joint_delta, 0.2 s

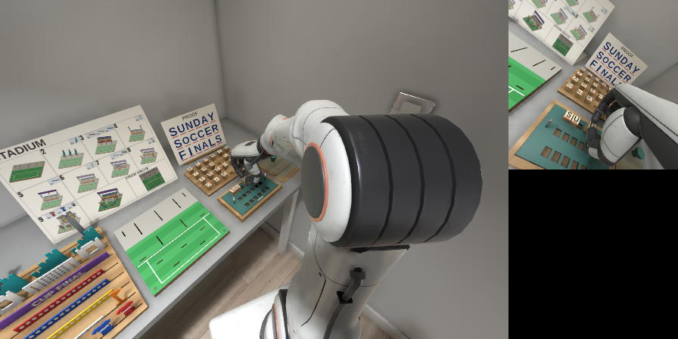R joints 19 -1 126 35 38 -84, 544 -60 42, -1 0 -100, 93 36 -1, 2, tips 24 50 155, 26 83 157, 9 63 90, -14 60 79, -31 59 72. Torso joints 370. Camera 17 125 637, 66 -27 -70, -38 -92 0

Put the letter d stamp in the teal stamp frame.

R500501502504497497498t501505497i501494497m500500500r500500501l501500500
